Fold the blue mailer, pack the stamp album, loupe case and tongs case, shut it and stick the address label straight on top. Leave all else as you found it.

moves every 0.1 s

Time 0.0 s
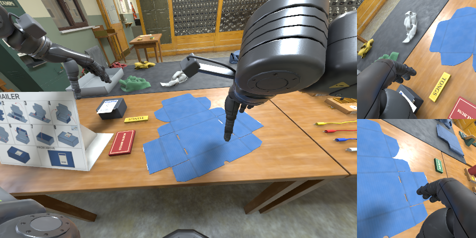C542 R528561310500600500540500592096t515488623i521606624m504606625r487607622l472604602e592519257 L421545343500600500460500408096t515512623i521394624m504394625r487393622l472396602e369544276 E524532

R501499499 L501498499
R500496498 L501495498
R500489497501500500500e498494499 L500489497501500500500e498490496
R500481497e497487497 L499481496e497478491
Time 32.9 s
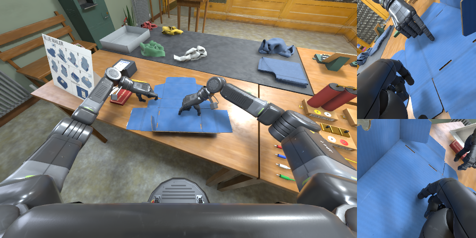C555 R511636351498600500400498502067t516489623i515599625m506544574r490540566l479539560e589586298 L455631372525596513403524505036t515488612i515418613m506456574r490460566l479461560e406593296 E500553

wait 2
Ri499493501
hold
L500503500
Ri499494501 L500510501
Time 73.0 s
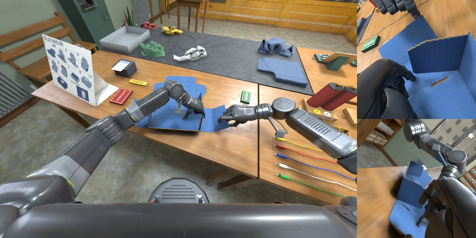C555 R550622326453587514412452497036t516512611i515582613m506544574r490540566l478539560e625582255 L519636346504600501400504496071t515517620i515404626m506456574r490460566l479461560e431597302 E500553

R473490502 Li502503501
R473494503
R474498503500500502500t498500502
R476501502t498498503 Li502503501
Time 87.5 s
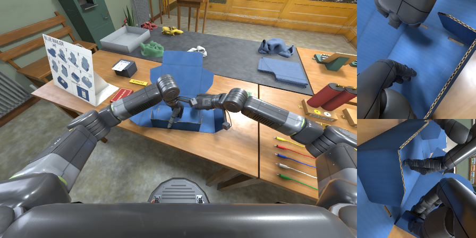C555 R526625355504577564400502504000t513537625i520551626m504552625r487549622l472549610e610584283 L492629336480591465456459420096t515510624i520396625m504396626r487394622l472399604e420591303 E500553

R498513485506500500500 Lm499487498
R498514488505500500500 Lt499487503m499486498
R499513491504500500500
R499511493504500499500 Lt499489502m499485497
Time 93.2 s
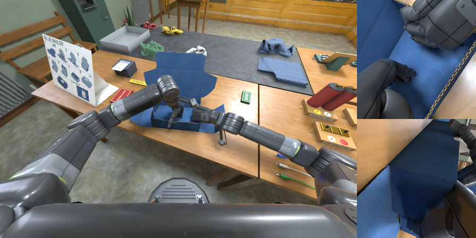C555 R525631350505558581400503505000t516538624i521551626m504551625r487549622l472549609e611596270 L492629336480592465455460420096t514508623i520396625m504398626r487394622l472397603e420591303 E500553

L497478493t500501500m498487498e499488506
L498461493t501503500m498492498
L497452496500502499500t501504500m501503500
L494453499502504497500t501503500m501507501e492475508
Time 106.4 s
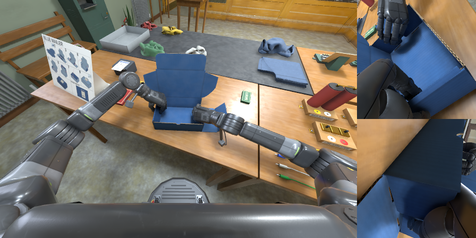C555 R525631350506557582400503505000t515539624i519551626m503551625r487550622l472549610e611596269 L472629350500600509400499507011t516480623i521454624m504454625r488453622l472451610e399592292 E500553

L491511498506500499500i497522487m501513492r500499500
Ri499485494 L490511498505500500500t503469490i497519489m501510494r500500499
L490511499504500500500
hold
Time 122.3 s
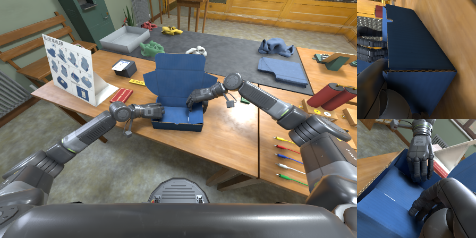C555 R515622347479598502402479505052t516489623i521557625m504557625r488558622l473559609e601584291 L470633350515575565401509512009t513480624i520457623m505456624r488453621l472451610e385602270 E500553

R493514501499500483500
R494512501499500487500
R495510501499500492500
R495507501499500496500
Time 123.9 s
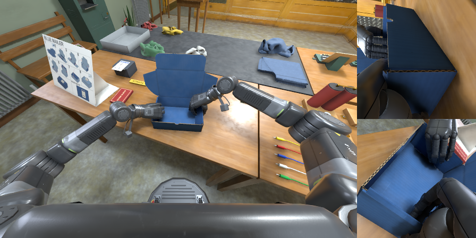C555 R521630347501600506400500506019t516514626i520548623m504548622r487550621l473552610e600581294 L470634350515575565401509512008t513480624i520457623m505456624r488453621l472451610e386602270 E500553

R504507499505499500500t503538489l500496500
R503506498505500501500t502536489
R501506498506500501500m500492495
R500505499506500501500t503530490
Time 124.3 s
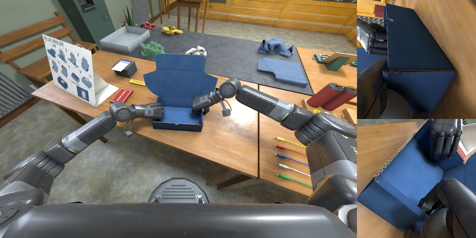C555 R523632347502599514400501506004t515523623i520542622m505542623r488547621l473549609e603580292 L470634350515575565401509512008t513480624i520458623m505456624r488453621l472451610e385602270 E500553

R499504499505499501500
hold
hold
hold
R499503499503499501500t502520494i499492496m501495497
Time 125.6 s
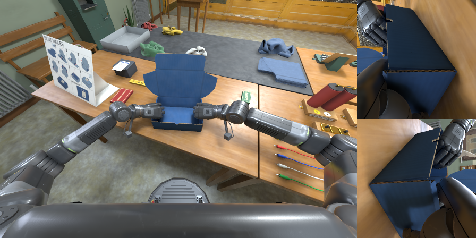C555 R523631347491576564401490497005t517522624i521543623m504543624r488547621l473549609e614586275 L470634351515575565401509512008t513480624i520458623m505457624r488453621l472451610e386602270 E500553

R500510502506499501500
R499513502t500509498
R499515502
R500519502
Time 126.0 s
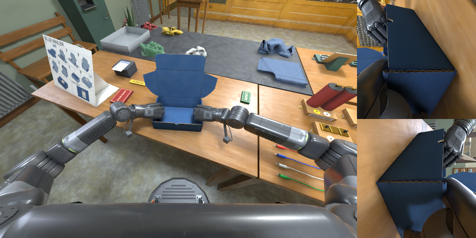C555 R523632347489572568401489496006t515522623i521543623m504543623r488547621l473549609e614588274 L470634351515575565401509512008t513480624i520458623m505456624r488453621l472451610e386602270 E500553

R500523502t501510499i499497499m500500499
R501526502
R501529502
R502530503i500498499m500500501
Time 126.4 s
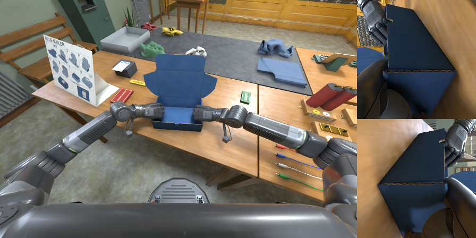C555 R522634348489574566401489496007t513520624i520541622m504543622r488547621l473549609e614588276 L470634351515575565401509512008t512480624i520458623m505457624r488453621l472451610e386602271 E500553

R499501503500500500500 L499501503500500500500
R500501503500500500500
L500501502i500504498m500501499
Rt502512498 Lt503489498
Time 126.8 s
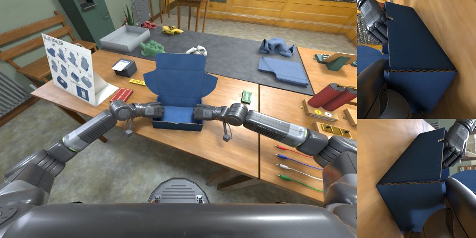C555 R523633346490577563401490497006t514520624i520541622m504543624r488547621l473549609e614587274 L470633351513576564401507511006t513478624i520458623m505457624r488453621l472451610e386602270 E500553

Rt501512498
R499502499 Li500503499
R499506499
R499511499
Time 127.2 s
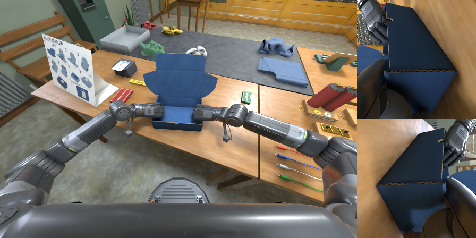C555 R523633347490576564401489497007t514520624i520541622m504543624r488547621l473549609e614587274 L470634351513575565401508511007t513479624i520458623m505457623r488453621l472451610e386602270 E500553

R500513499
R500513499t502512498
L501502499500501499500
hold
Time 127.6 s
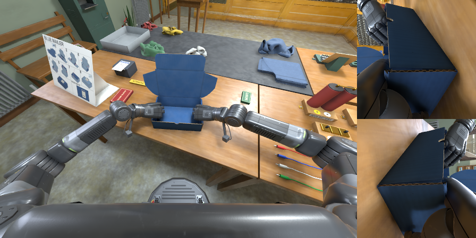C555 R522634347490576564401489497007t513520624i520541622m504543624r488547621l473549609e614587275 L470634351513575564401508511007t513479624i520458623m505457623r488453621l472451610e386602270 E500553

hold
R500511499t502509499 L501501499t502491499i500502499
R500509499t501503500i500499500 L501499499t500497500i500501500
R501508499t500499500i500501500m500501500r500501500l500501500 L501498499t500501500i500499500m500499500r500499500l500499500
R501506499t500499500i500502501m500502500r500502500l500502500 L501497500i500499500m500498500r500498500l500498500
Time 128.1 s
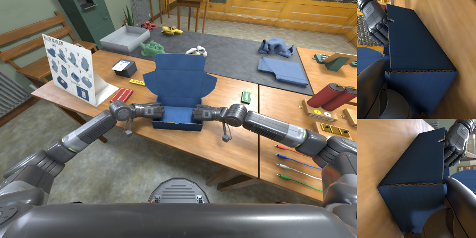C555 R522634347490577564401489497008t512519624i520541622m504543624r488547621l473549609e614587275 L470633350514575564401508512009t513481624i521458623m505457623r488453621l472451610e386602270 E500553

Rt500499499i500502501m500503500r500503500l500503500 L500496500t500501499i500498501m500497500r500497500l500497500
R501504500t500498500i500502501m500503501r500503500l500503500 L500495500t500501499i500496501m500497500r500497500l500497500
Rt501496500i500509502m500509501r500508500l500506500 L499496500t500503500i500494500m500491501r500492500l500491500
R501502499t502494500i501522502m500516501r500516501l498517500 L499495500t501506500i501474500m500482502r500484501l500483500
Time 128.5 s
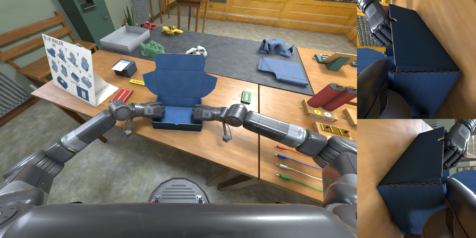C555 R522634347489576564401489496015t512516624i520545624m504548624r488552621l473553609e614587275 L470632350515575564401509512016t513484623i520454624m505452623r488448621l472446610e386601270 E500553

R502496497t502491500i501527502m499529502r500520501l499523500 L499490498t502509500i501467498m500479502r500481501l500481500
R502488495t502489500i501530501m500527501r500519500l499519501 L499482496t502512500i500461496m500479501r500481501l500480500
R501473491i500520499r500512500l499516500 L499470491t501514501i498467496m500481501r500481500l500479499
R502460488500500500500t500497500i500510499m500508499r500511500l501510499 L497459488499499499500t500515500i499481500m499479500r500479500l500483499
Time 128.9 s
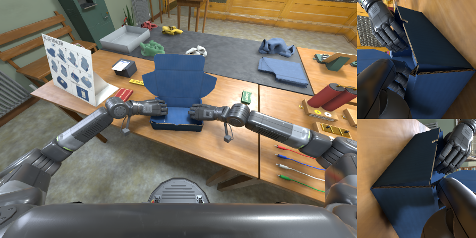C555 R522629345489575565401489496059t515504624i521578626m504578626r487575622l471579610e615586273 L470625349515575565401509512065t515498624i521410621m505425625r488424622l472419610e384599270 E500553

R508453484497501500500t500501500 L493456488498495497500t500515499i500494504m499474499r500483501l501486497
R517453482492502500500t500504500m500502500 L488462491496490495500i501496505m500478500r500483499l501488496
R529459481485504501500t500504500i500501500 L481473496493485493500i501492502m500484500r500486499l500488494
R539464480480505501500t500505500 L475483501490480490500r500490499l500490495
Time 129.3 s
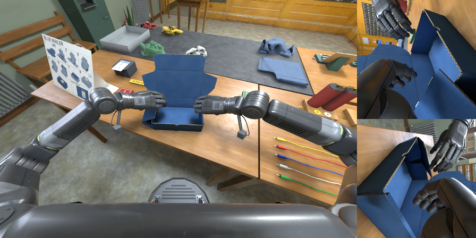C555 R529611338491582557401488500059t515507624i521581625m504582625r487582622l473584609e622575270 L465610345511578562401515499096t515512623i521397625m504397626r488401622l472401605e379594268 E500553

R546470480476506501500t500505500 L472492504489477488500r500493500
R550472480474506501500 L469495506488475487500r500496500l500498499
R548475482475506501500 L468497506488475487500
R542478484477505501500 L468497506488474487500
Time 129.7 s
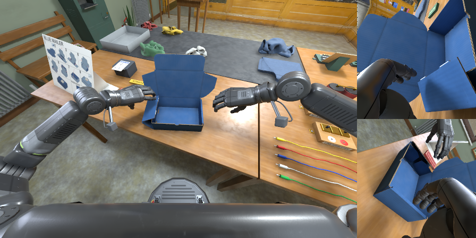C555 R548600329493596528401489513055t515512624i521582625m504582625r487582622l473584609e629564260 L453608347507586551412529463096t515512623i521396625m504394626r488394621l472396602e375592262 E500553

R531485488483504501500 L468497506488474487500
R521490493489503501500 L468496507488474487500
R510495497494501500500 L470497507489475488500
L471498508489474489500
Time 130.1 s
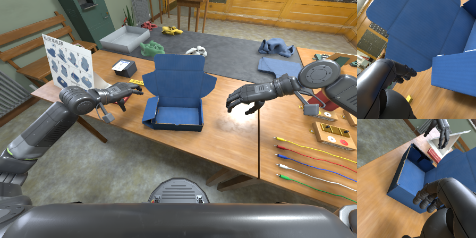C555 R557596324493599511402491518055t515512624i521582625m504582625r487582622l473584609e630561257 L440607349507592539437534430096t515512623i521396625m504394626r488394621l472396602e373592257 E500553

R500500500 L476500509491473490500
R500500500 L481501509492472492500
L486503510493471494500
L490503511494470496500
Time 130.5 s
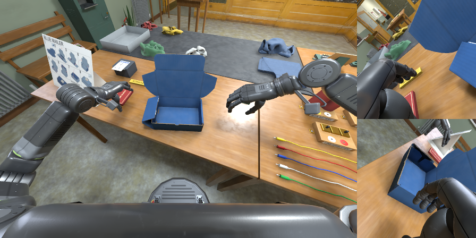C555 R558596324493599510402491518055t515512624i521582625m504582625r487582622l473584609e630561257 L431607353505595530474530408096t515512623i521396625m504394626r488394621l472396602e377597259 E500553

L492504511495470496500
L491505511495470496500
L491505512495470497500
L491505512494470497500
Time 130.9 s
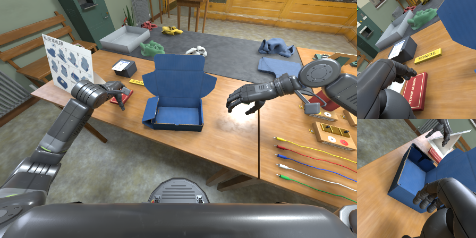C555 R558596324493599510402491518055t515512624i521582625m504582625r487582622l473584609e630561257 L427610357499597523516523404096t515512623i521396625m504394626r488394621l472396602e386604267 E500553

L491504512494470497500
L491504511494470496500
L491504511495470496500
L490505511494470497500
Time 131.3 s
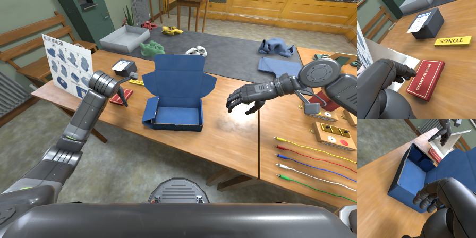C555 R558596324493599510402491518055t515512624i521582625m504582625r487582622l473584609e630561257 L423612361497599514556514418096t515512623i521396625m504394626r488394621l472396602e398606278 E500553

L489505512494470497500
L489504512494470497500
L489506512495471497500
L488508513495473497500
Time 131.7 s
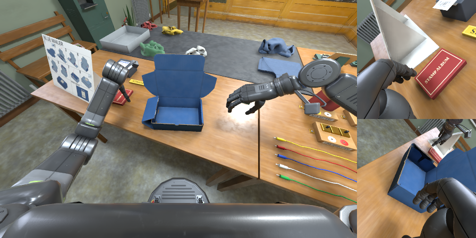C555 R557596324493599510402491518055t515512624i521582625m504582625r487582622l473584609e630561257 L419614366498600505585505447096t515512623i521396625m504394626r488394621l472396602e409604289 E500553

L485511515496478497500
L484514516498484498500
L486514513499492499500
L489511510500497500500
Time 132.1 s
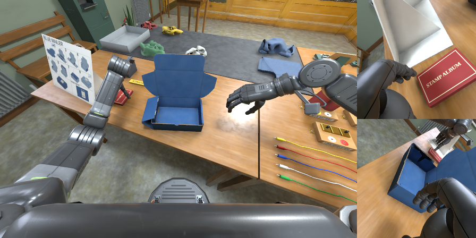C555 R557596324493599510402491518055t515512624i521582625m504582625r487582622l473584609e630561257 L413620372500600500595500469096t515512623i521396625m504394626r488394621l472396602e415600294 E500553

L494506505500499500500
hold
hold
hold
hold
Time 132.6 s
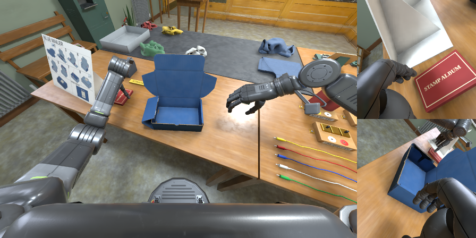C555 R558596324493599510402491518055t515512624i521582625m504582625r487582622l473584609e630561257 L412621374500600500595500470096t515512623i521396625m504394626r488394621l472396602e415600295 E500553

L500492494
L502485488
L503483486501502500500
L507482490502506500500e512511495
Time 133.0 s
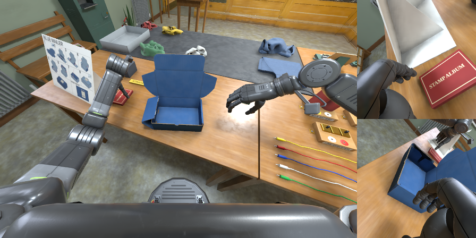C555 R558596324493599510402491518055t515512624i521582625m504582625r487582622l473584609e630561257 L413617370500600501595500469096t515512623i521396625m504394626r488394621l472396602e414601294 E500553

L505485489501506500500e541523494
L504488486500505500500e539522494
L504490483501510501500e515517489
L507488484504519503500e497515484
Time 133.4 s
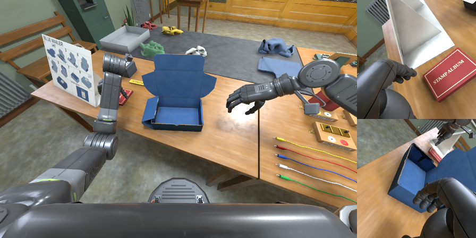C555 R557596324493599510402491518055t515512624i521582625m504582625r487582622l473584609e630561257 L415612366500600503591501460096t515512623i521396625m504394626r488394621l472396602e424608291 E500553

R494499500500501500500 L509490484505526503500e492517479
R488501503499501499500 L510492485505529503500
R477503509 L511492486506530502500
R464506515498501498500 L512492487506530502500
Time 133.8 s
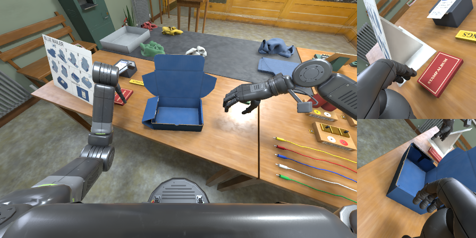C555 R553597326494599509402492519055t515512624i521582625m504582625r487582622l473584609e628563262 L420608361498599511569509428096t515512623i521396625m504394626r488394621l472396602e420615282 E500553

R452508520497501497500e475511549 L511493487506530502500e479509478
R445509523496501496500 L510493487506530503500e474505478
R442509525497501496500 L510493487506531502500e474503478
R441510524497501496500 L511493487505531502500
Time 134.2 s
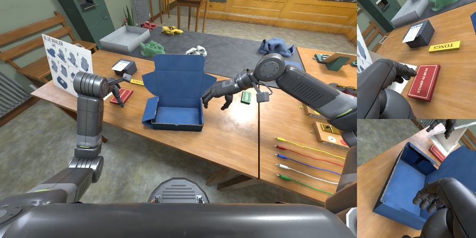C555 R533601335499600504402498521055t515512624i521582625m504582625r487582622l473584609e616567282 L425605356500598519532518407096t515512623i521396625m504394626r488394621l472396602e411618272 E500553

R445514523497502497500 L511493486506530502500
R451520520497502497500 L511492486506530502500
R463530515498501498500 L511492486506530502500
R476540509 L512492487506530502500
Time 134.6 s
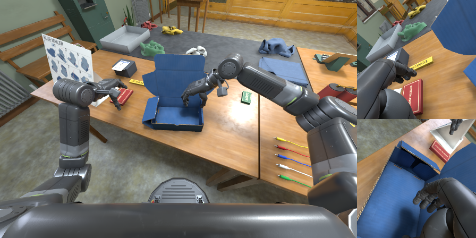C555 R513609343503600499403503522055t515512624i521582625m504582625r487582622l473584609e599571298 L430603351506597525490526404096t515512623i521396625m504394626r488394621l472396602e403618265 E500553

R489548504500500500500 L512492486506531502500
R497548501e495520496 L512492487505530502500
R501542499e498516495 L512494489505530501500
R501534499 L513497492506530498500
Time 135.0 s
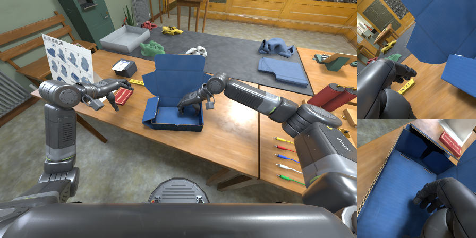C555 R510628345504600499403504522055t515512624i521582625m504582625r487582622l473584609e595579298 L435600346515595528450532419096t515512623i521396625m504394626r488394621l472396602e396615261 E500553

R501524499 L513501497505529494500e501500501
R500518499 L513504501505529491500e507502506
R501513499 L514507504504529489500e510501512
R501510499 L515508505504528488500e512500517
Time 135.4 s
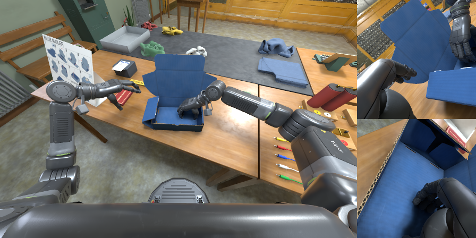C555 R510635345502600500403502522053t515512624i521580625m504580625r487582622l473584609e595583297 L441602346536590524427544448096t515512623i521396625m504394626r488394621l472396602e398615264 E500553

R502511499 L515509507504528488500e514498522
Rt500499501m500503501 L515509508504528488500e516495527
Ri499504501 L515510508504528489500
Rm500504501 L516511508504527489500
